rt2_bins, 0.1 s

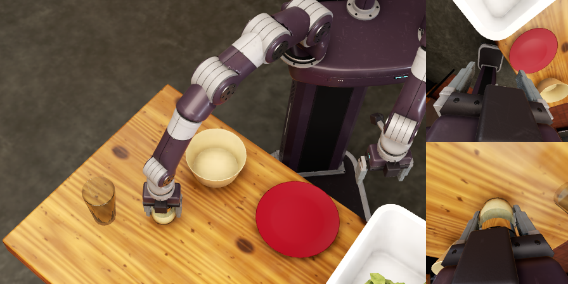R 360 -584 36, 0 0 -100, -13 -99 0, 71. L 413 -43 239, 0 0 -100, 0 -100 0, 94. Camera 1206 -559 1777, -52 6 -85, 10 100 1

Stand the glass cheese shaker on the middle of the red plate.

0 129 135 140 128 128 128 90 128 128 128 128 128 128 0
